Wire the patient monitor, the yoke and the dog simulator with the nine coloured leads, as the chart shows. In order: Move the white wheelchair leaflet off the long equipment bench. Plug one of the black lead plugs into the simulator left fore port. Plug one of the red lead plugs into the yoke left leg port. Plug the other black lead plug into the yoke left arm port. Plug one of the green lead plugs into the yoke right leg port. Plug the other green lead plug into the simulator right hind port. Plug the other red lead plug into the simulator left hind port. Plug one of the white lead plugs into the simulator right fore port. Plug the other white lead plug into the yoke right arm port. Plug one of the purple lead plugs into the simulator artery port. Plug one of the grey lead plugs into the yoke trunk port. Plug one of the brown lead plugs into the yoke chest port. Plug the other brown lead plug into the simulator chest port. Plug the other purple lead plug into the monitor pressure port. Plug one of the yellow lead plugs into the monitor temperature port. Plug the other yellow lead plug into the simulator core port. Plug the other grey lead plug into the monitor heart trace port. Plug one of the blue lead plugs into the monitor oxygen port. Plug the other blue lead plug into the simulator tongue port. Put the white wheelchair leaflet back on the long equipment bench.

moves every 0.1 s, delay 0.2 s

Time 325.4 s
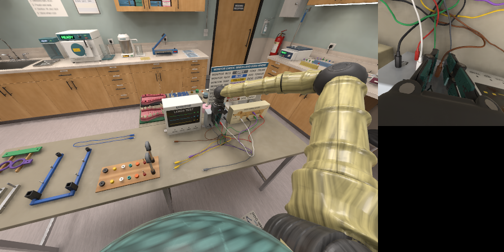C542 R554654429500600501403500476023e627545347 E484542

R498500500
R498497499
R499492498e505501497
R502483490e512498491
R505476477500499500500e519491483
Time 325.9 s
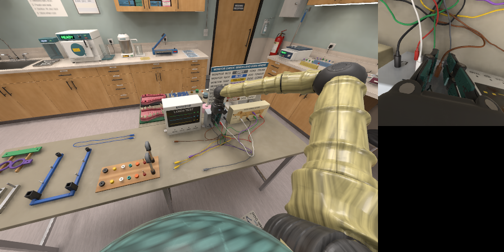C542 R553653429500600501403500476023e628545347 E484542

R495477471500492500535
R475488471500481500500
R459499477500473500500e487496508
R454506484499471500500e478500516
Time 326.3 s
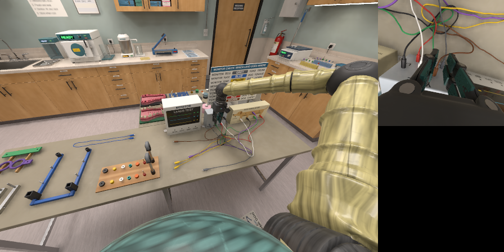C542 R552645420499600502405500468030e632541342 E484542

R454508488499471500500e474501519
R455508489500471500500e472501519
R454508489500470500500e472502518
R453507489500470500500e469503519
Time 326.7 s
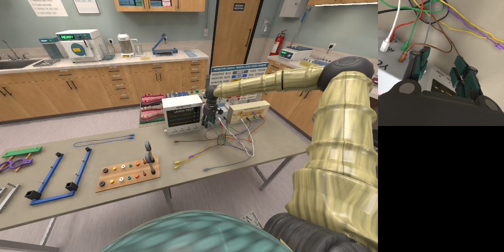C542 R532648413499600501428500430058e621541349 E484542

R453507489500471500500e469503518
R454508488500471501500e469505517
R454508489500470501500e469506516
R454508489500471500500e466506516
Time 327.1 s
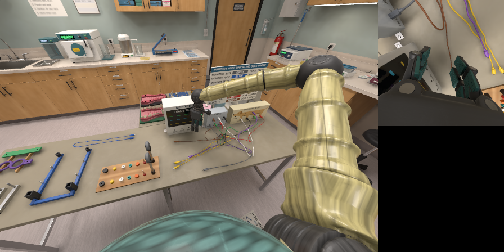C542 R512651408499600501466500406058e608542358 E484542

R456512489500472500500e465509516
R460519490500475500500e468513515
R472524493500482501500
R487525497500492501500
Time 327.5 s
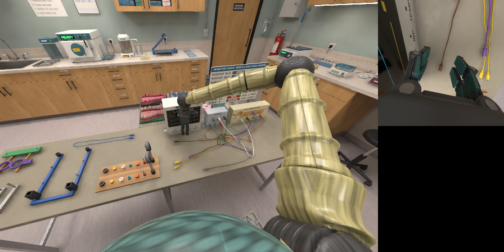C542 R493656403499600500509500400058e593546365 E484542

R498519499
hold
hold
hold
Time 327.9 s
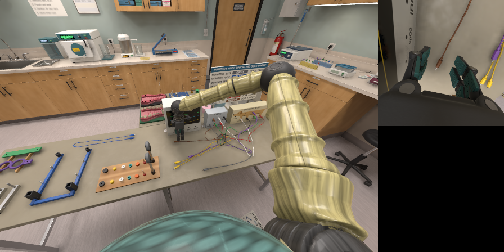C542 R487665402499600499521500402058e588550367 E484542

R500500500
hold
hold
R500500500
hold
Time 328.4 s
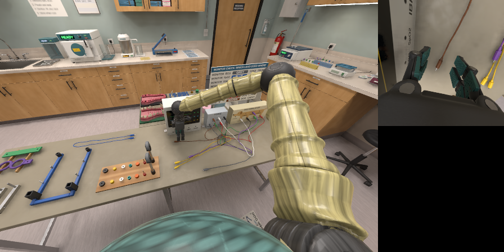C542 R488665402498600500520500402058e588550367 E484542

hold
R499506498500504500463
R498513497500508500500
R497516496500509500500e495508503
R497514496500508500500e495508503
R498514497500505500500e497506502
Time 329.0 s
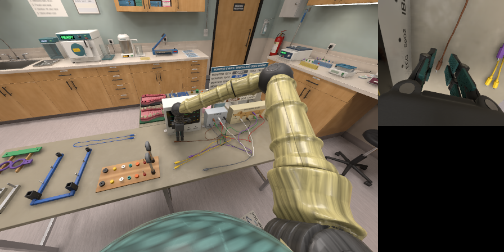C542 R487670401498600500511500401020e587552368 E484542

R499514499e497506502
R500512500e498507502
R500509500e499504501
R500506500e499504501
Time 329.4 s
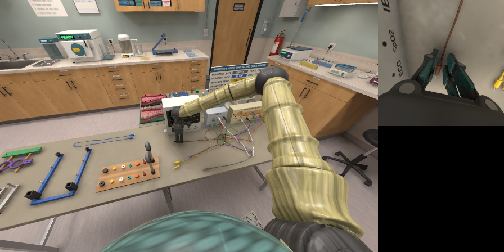C542 R487676401498600499507500400021e585555369 E484542

R500504500
R500503500
hold
R500503500500501500490
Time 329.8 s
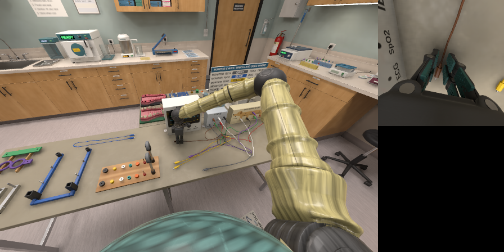C542 R487677401499600500507500400021e585556370 E484542

R500503500500501500490
R500503500501500501482
hold
hold
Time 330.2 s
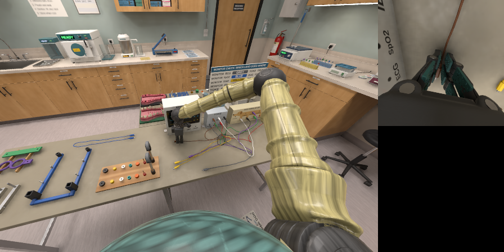C542 R487677401499600500506500400012e585555369 E484542

R500503501500500500500
hold
hold
R500498500
